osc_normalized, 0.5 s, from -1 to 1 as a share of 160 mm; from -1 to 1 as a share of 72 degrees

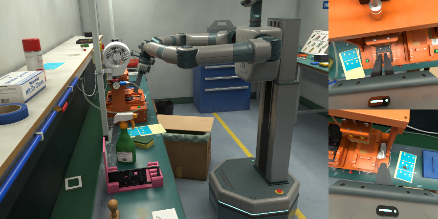R 723 -286 176, 50 0 -87, 0 -100 0, 0. L 752 -29 168, 33 -2 -95, 0 -100 2, 8. Base. Camera 784 1658 632, -11 -94 -33, -99 13 -3

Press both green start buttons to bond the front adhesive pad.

[0.075, -0.011, -0.137, 0.000, -0.006, -0.007, 1.00, -0.062, 0.443, -0.126, 0.015, -0.128, -0.007, 1.00, 0.000, 0.000, 0.000]
